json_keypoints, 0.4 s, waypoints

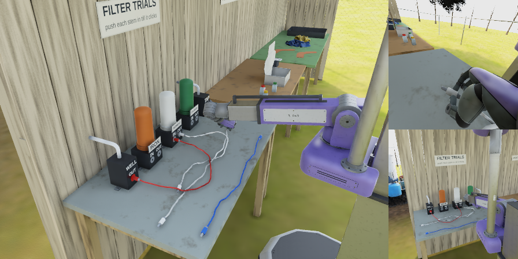R 625 -5 52, 35 -36 -86, -70 -71 1, 0, tips 17 36 103, 19 61 104, 7 31 69, -8 28 63, -17 31 55. Base. Camera -135 1237 837, 55 -68 -48, -78 -62 -1
{"arm": {"points": [582.8, 37.8, 155.1, 632.3, 1.7, 51.4, 618.2, -12.5, 51.6], "thumb": [17.2, 36.4, 103.0], "index": [19.3, 60.8, 103.9], "middle": [6.9, 31.3, 68.7], "ring": [-7.8, 28.2, 62.9], "little": [-17.2, 30.6, 54.7]}, "base": [0.0, 0.0, 0.000]}

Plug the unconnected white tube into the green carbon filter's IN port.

{"arm": {"points": [634.7, 34.7, 168.7, 695.2, 25.5, 64.9, 689.0, 6.5, 65.0], "thumb": [22.0, 61.9, 82.9], "index": [26.1, 34.0, 78.8], "middle": [6.9, 32.1, 69.0], "ring": [-7.8, 29.2, 62.6], "little": [-16.2, 30.8, 56.6]}, "base": [0.2, 0.1, 0.000]}
